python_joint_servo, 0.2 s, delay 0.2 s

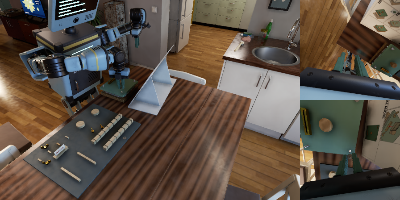R joints 120 14 -101 89 -71 85 -46, 444 -19 112, 0 0 -100, 88 48 0, 15. L joints 118 72 -71 126 118 -115 -93, 290 334 217, 1 -1 -100, 44 -90 1, 29. Torso joints 507. Base. Camera 1154 -691 780, -46 63 -63, 81 59 0
right.servo_j([2.096, 0.244, -1.756, 1.560, -1.231, 1.482, -0.798])
right.gripper.move(0.015)
left.servo_j([2.068, 1.259, -1.231, 2.193, 2.057, -2.003, -1.620])
left.gripper.move(0.029)
torso.move(0.507)
base.move(0.000, 0.000, 0.000)

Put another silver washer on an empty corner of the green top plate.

right.servo_j([2.065, 0.242, -1.774, 1.576, -1.261, 1.450, -0.783])
right.gripper.move(0.012)
